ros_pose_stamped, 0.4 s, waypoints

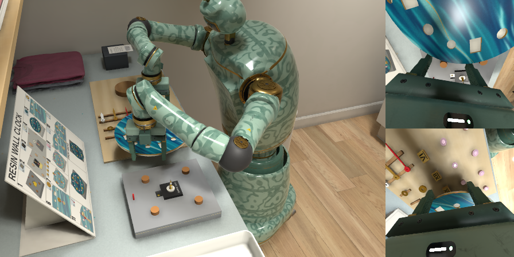R 463 35 93, -2 -1 -100, -96 28 1, 81. L 539 280 95, 0 2 -100, -95 30 1, 80. Base. Camera 668 1103 820, -25 -76 -60, -95 31 1
right_pose: {position: {x: 0.4634, y: 0.0354, z: 0.0930}, orientation: {x: 0.599, y: -0.801, z: 0.000, w: 0.010}}
right_gripper: {position: 0.0808}
left_pose: {position: {x: 0.5386, y: 0.2801, z: 0.0954}, orientation: {x: -0.592, y: 0.806, z: 0.009, w: 0.004}}
left_gripper: {position: 0.0801}
base: {forward: 0.0000, left: 0.0000, turn_left: 0.000}

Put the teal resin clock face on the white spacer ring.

right_pose: {position: {x: 0.4476, y: 0.1114, z: 0.0950}, orientation: {x: 0.558, y: -0.830, z: -0.007, w: 0.003}}
right_gripper: {position: 0.0800}
left_pose: {position: {x: 0.5460, y: 0.3343, z: 0.0963}, orientation: {x: -0.553, y: 0.833, z: 0.006, w: -0.005}}
left_gripper: {position: 0.0795}
base: {forward: 0.0002, left: -0.0002, turn_left: 0.000}
